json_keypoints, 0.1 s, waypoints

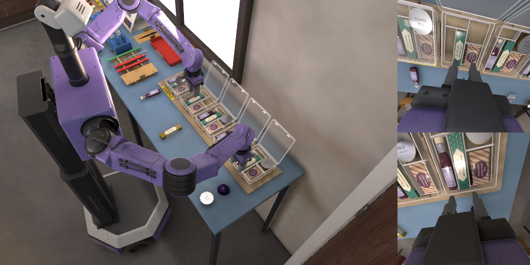R 537 -327 70, 1 0 -100, 21 -98 1, 40. L 501 91 107, 1 0 -100, 21 -98 1, 28. Base. Camera 164 -866 1186, 20 55 -81, 93 -36 -1
{"right": {"points": [535.7, -326.2, 190.3, 530.6, -297.0, 70.1, 543.4, -356.0, 70.4]}, "left": {"points": [499.6, 90.9, 227.4, 506.6, 67.0, 107.6, 496.3, 114.2, 107.3]}, "base": [0.0, 0.0, 0.000]}

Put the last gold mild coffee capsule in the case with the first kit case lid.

{"right": {"points": [477.6, -353.9, 187.7, 472.5, -323.8, 67.8, 485.3, -382.8, 67.6]}, "left": {"points": [453.8, 134.2, 233.1, 460.6, 111.4, 113.0, 450.7, 158.7, 113.2]}, "base": [0.3, 0.0, 0.000]}
